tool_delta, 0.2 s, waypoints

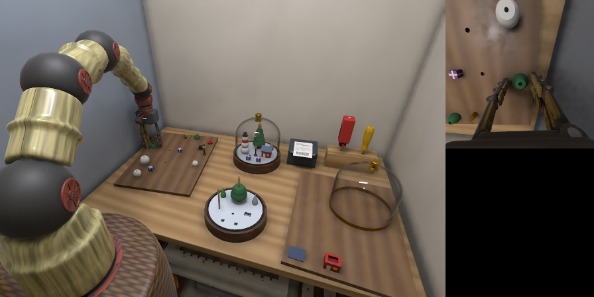R -366 634 1051, 0 100 0, -99 0 17, 53. Base. Camera 668, -2 54 84, 100 3 0

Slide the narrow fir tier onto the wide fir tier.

R500499502500500500483
